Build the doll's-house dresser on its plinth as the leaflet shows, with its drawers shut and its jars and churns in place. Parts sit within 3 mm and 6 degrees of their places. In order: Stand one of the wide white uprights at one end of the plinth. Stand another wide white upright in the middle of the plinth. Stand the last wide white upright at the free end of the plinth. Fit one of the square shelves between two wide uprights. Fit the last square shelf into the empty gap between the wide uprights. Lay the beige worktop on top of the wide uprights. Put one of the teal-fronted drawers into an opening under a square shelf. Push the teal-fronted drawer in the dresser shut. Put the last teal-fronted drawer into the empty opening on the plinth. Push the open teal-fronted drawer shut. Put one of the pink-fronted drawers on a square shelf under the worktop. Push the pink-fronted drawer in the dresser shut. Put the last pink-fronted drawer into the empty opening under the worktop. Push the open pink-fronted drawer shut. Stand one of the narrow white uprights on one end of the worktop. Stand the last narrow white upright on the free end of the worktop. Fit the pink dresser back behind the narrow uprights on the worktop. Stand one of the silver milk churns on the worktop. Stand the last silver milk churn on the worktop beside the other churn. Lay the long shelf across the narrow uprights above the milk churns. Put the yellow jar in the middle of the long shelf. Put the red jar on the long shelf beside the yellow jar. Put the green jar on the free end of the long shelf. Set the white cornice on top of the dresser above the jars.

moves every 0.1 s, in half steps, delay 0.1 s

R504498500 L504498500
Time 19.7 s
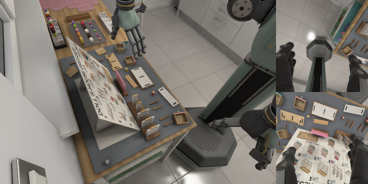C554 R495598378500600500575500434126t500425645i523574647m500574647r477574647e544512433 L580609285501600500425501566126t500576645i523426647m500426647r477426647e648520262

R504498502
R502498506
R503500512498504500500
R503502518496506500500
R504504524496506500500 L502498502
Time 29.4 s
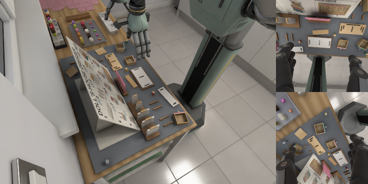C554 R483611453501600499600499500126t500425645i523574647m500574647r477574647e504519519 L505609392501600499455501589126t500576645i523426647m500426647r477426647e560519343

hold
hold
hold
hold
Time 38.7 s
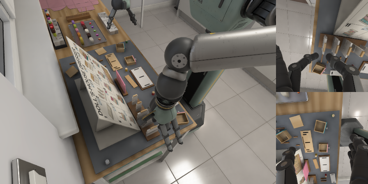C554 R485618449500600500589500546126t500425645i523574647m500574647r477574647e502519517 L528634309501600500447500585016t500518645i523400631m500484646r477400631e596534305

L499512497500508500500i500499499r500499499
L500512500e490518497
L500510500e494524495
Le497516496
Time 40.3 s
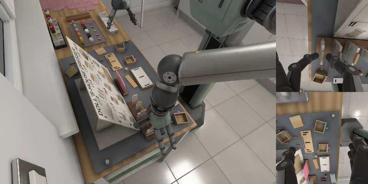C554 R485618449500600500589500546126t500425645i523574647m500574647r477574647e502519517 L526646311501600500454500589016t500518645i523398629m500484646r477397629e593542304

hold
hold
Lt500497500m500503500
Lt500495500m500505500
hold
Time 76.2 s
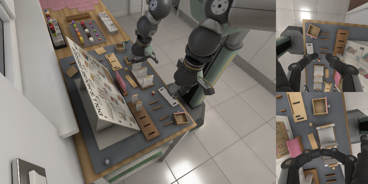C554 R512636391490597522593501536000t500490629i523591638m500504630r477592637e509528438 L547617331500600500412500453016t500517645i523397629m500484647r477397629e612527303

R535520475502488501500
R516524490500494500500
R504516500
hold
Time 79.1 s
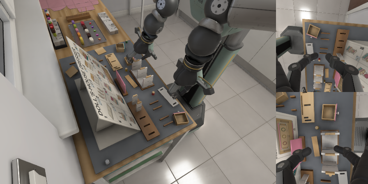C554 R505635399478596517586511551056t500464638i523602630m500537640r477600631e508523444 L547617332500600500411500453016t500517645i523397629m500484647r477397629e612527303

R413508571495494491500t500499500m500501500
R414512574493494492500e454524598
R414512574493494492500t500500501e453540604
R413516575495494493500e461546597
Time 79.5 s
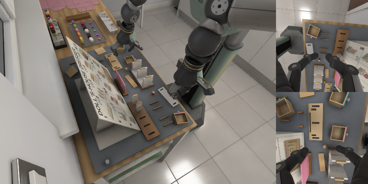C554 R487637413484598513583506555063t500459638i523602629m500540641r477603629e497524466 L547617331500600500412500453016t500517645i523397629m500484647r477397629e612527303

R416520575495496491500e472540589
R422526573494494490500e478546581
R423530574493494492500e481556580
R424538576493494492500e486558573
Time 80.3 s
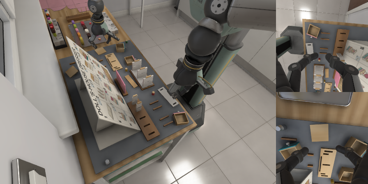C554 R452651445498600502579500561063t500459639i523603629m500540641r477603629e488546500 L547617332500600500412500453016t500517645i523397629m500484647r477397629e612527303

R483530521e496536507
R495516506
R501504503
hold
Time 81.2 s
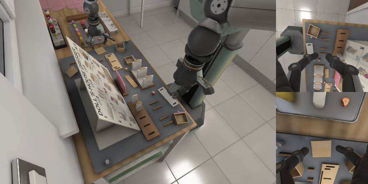C554 R447658451500600500578500563063t500459639i523603629m500540641r477603629e487552503 L547617332500600500411500453016t500517645i523397629m500484647r477397629e612527303

hold
hold
hold
R502516501
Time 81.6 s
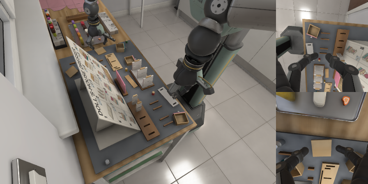C554 R447658450500600500578500563063t500459639i523603629m500540641r477603629e487552503 L547617332500600500412500453016t500517645i523397629m500484647r477397629e612527303

R500530500498500499500
R500532500
R502522501
R502510501
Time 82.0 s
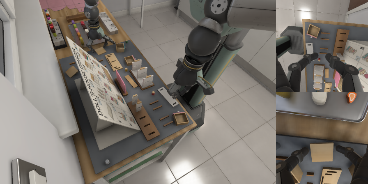C554 R447663450500600500578500563063t500459639i523603629m500540641r477603629e487555502 L547617332500600500412500453016t500517645i523397629m500484647r477397629e612527303

Rt500499500
hold
Rt500498500
Rt500501498m500498498
R504508502t500504493m500494493
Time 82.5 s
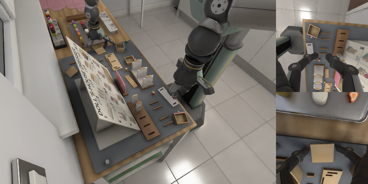C554 R447664450500600499578501563062t500460639i523603629m500540640r477603629e487556502 L547617332500600500412500453016t500517645i523397629m500484647r477397629e612527303

R504512502
R505514503t500504495m500495494
R504514504t500504497m500496496
R506512505m500496497
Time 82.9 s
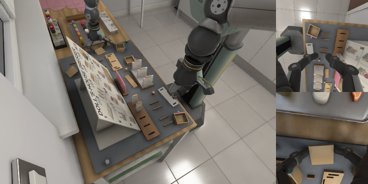C554 R446665449499600499578501562054t500461632i523603629m500533633r477603629e487557502 L547617332500600500412500453016t500517645i523397629m500484647r477397629e612527303

Rt500504498m500496498
R508502506t500504502m500499500
R506492505t500505505i500497503m500496500r500497502
R504484504i500494505r500495504
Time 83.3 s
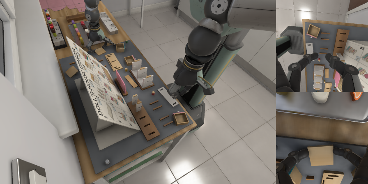C554 R447666450500600499578501563052t500462631i523603629m500532631r477603629e487557502 L547617332500600500412500453016t500517645i523397629m500484647r477397629e612527303

R503482504t500505500m500494497r500494505
R502488501t500506495i500495504m500493497r500494505
Ri500494504r500494505
Rt500506496i500493505m500492498r500494505
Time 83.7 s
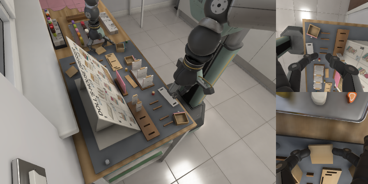C554 R447663450500600499578500563047t500464633i523597634m500530631r477596634e487556502 L547617332500600500411500453016t500517645i523397629m500484647r477397629e612527303

Rm500491497r500494504
R502494501t500507498i500493504m500490497
R500478496i500493504m500489496
R498460486t500508498i500493504m500488496r500495503
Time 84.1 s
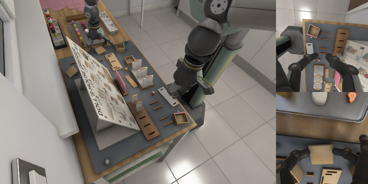C554 R447662450500600500578500563048t500464631i523589639m500530631r477589639e487556502 L547617332500600500412500453016t500517645i523397629m500484647r477397629e612527303

R499444470500502500500i500493504r500493504
R504434455i500493503
R527442446502502501500
R554454444502504501500i500496502r500496502
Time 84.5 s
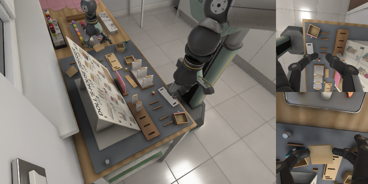C554 R447650442500600499579500562048t500464632i523580644m500530631r477583643e487551499 L547617332500600500412500453016t500517645i523397629m500484647r477397629e612527303

R574464441500504500500
R583468441e502478474
R587470441500504500500m500488495r500497501e502478465
R587472438500504500500e503470457
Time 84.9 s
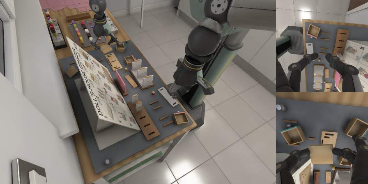C554 R463643429499600500580501560048t500464632i523578645m500530631r477580644e487546495 L547617332500600500412500453016t500517645i523397629m500484647r477397629e612527303

R588474434500504500500e504472451
R585476437501504498500e504482446
R587480438499506497500e505490445
R587482436498506499500e510482436
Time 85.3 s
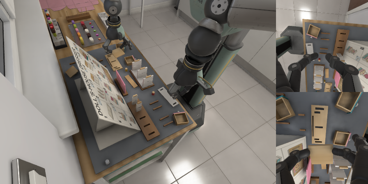C554 R482638415500600500582500557048t500464632i523578645m500529631r477578645e488540485 L547617331500600500412500453016t500517645i523397629m500484647r477397629e612527303

R587490436500504500500e515474429
R589496437500504500500e517488421
R590502435500506500500e516504423
R587506438500506500500e518510424
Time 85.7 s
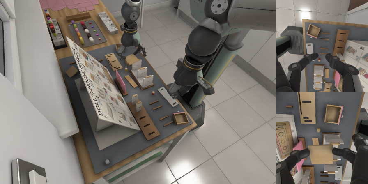C554 R501636401499600500584501554048t500464632i523578645m500529631r477578645e491536470 L547617331500600500412500453016t500517645i523397629m500484647r477397629e612527303

R576508446498504499500e519514431
R564510456498504499500e518514442
R539518475
R519524489
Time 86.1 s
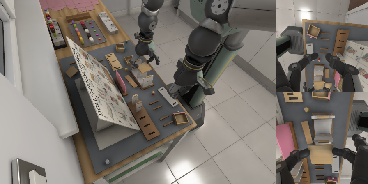C554 R516639390499600500586501550048t500464632i523578645m500529631r477578645e495538455 L547617331500600500412500453016t500517645i523397629m500484647r477397629e612527303

R505516498
R501504503
hold
hold
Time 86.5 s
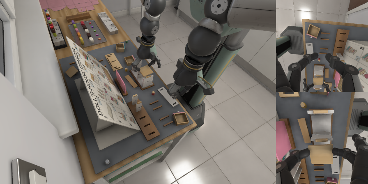C554 R517642389499600500586500550048t500464632i523578645m500529631r477578645e496541453 L547617332500600500411500453016t500517645i523397629m500484647r477397629e612527303

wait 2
R500500504
hold
R500498504
hold
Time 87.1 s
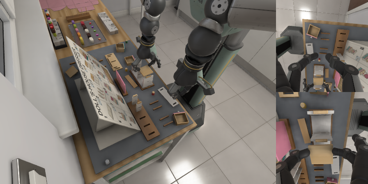C554 R517642389499600500586500550048t500464632i523578645m500529631r477578645e496541453 L547617331500600500412500453016t500517645i523397629m500484647r477397629e612527303

hold
hold
R503506504498506504500
R505512507496510509500
R505512507496508507500
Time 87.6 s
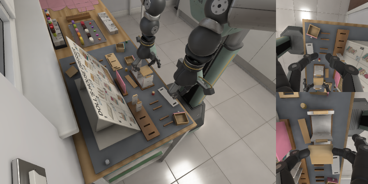C554 R517642389498600499587502549048t500464632i523578645m500529631r477578645e496541453 L547617331500600500412500453016t500517645i523397629m500484647r477397629e612527303

R503510504
R501514503
R501518503
R501524503
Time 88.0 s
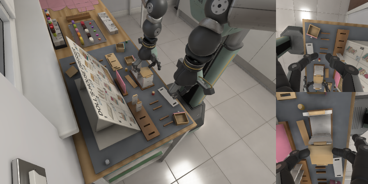C554 R518645390495600498589505546048t500464632i523578645m500529631r477578645e495543452 L547617331500600500412500453016t500517645i523397629m500484647r477397629e612527303

R501526503
R501526503
R501522503
R501514503
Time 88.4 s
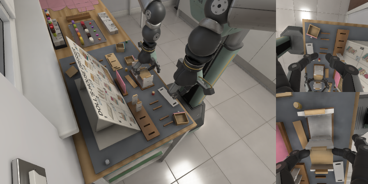C554 R518651390495600498589505546048t500464632i523578645m500529631r477578645e495547451 L547617331500600500412500453016t500517645i523397629m500484647r477397629e612527303

hold
hold
Rt500506499m500491496
Rt500502500m500497499
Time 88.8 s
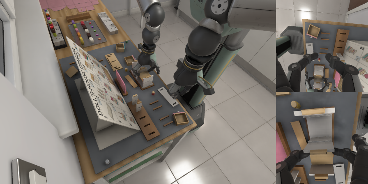C554 R518653390495600498589505546048t500464632i523578645m500529631r477578645e495548451 L547617331500600500411500453016t500517645i523397629m500484647r477397629e612527303

Rt500500501m500501500
Rt500499501
Rt500499502m500502500
R501500503t500498502m500502500
Rt500495505m500504502
Rt500491509i500508496m500509510r500508496
Rt500494507i500516491r500516491
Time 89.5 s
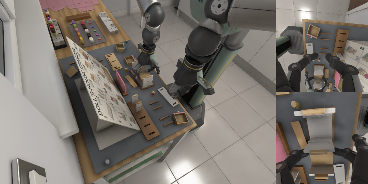C554 R518653390495600498589505546052t500461634i523578645m500532631r477578645e495548451 L547617331500600500412500453016t500517645i523397629m500484647r477397629e612527303

Rt500498504i500517490r500517490
Rt500502500i500515490r500515490
Rt500501499i500511492r500511492
Rt500502498i500508494
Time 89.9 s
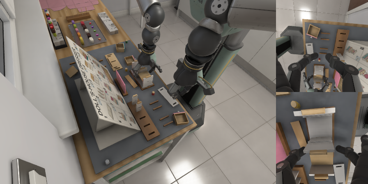C554 R518653390495600498589505546066t500456641i523594636m500540640r477595636e495548451 L547617331500600500412500453016t500517645i523397629m500484647r477397629e612527303

Rt500503498i500505496r500504496
R501496503
R501482503r500501499
R501466503t500501499r500504496
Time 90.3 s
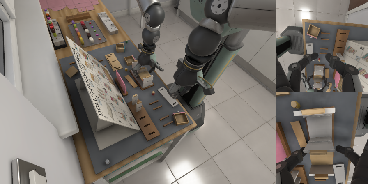C554 R518653390495600498589505546064t500458640i523602630m500540640r477600632e495548451 L547617331500600500412500453016t500517645i523397629m500484647r477397629e612527303

R501456503r500504496
R501450503r500504496
R502454501r500503498
R501462503r500502498e504474504
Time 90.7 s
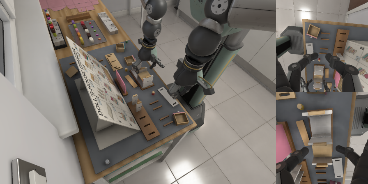C554 R518644390495600498589505546063t500459639i523602630m500540640r477599632e495543453 L547617331500600500412500453016t500517645i523397629m500484647r477397629e612527303

R501478503r500503497e503482504
hold
hold
B500500501
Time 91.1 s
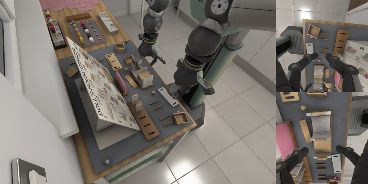C554 R518639390495600498589505546063t500459639i523602630m500540640r477602629e496539454 L547617331500600500412500453016t500517645i523397629m500484647r477397629e612527303

B500498511
B501494528
R502498501 B502491544
B503489554
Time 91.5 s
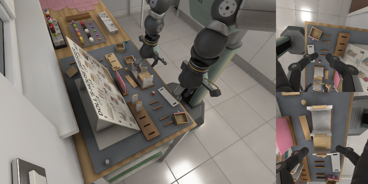C554 R520639386495600498586505551063t500459639i523602630m500540640r477603629e495539450 L552617329500600500414500449016t500517645i523397629m500484647r477397629e617527304

B503489556
B502491549
B501494534
B501497514
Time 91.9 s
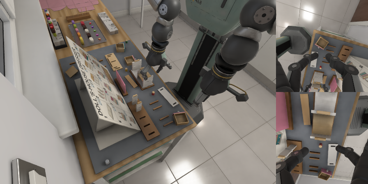C554 R527639375496600497577505563063t500459639i523602630m500540640r477603629e492539434 L568617324500600500423500436016t500517645i523397629m500484647r477397629e636527310

hold
hold
hold
hold
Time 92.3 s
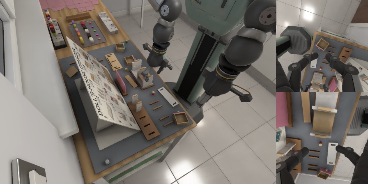C554 R527639374496600497577505564063t500459639i523602630m500540640r477603629e492539432 L569617324500600500424500435016t500517645i523397629m500484647r477397629e639527311

hold
R482494516499506502500t500498502m500501502
R461490533497514500500
R437486549496522502500
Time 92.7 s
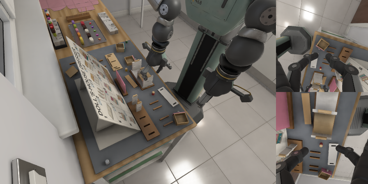C554 R525639376495600497579506562064t500458640i523602630m500541641r477603629e491539433 L569617324500600500424500435016t500517645i523397629m500484647r477397629e639527311

R421482559496528502500e459488580
R412480567496532502500e465468590
R412480567494532501500e473468594
R412480567493532502500
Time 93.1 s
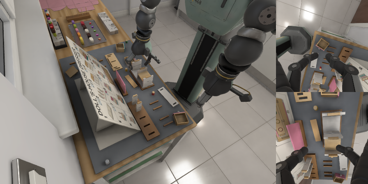C554 R507635388493600494590508544066t500457641i523602630m500541642r477603629e483535450 L569617324500600500424500435016t500517645i523397629m500484647r477397629e639527311

R412480567493532502500
R410482566494532501500
R409484565494534501500
R406490562494534501500e494506580
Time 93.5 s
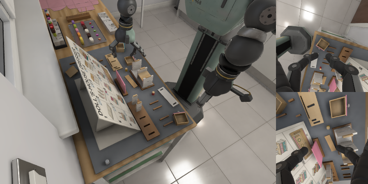C554 R487631402491599491597510520066t500457641i523602630m500541642r477603629e477534472 L569617324500600500424500435016t500517645i523397629m500484647r477397629e639527311

R405496557494532501500
R402502551493532502500
R401508549493530502500
R399514545494530501500
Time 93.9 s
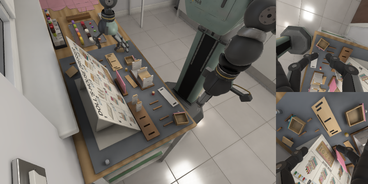C554 R466631414489599489599511495066t500457641i523602630m500541642r477603629e476537490 L569617324500600500424500435016t500517645i523397629m500484647r477397629e639527311

R398518540494530501500
R398518540492532501500
R399518539492532501500
R400520535492532501500
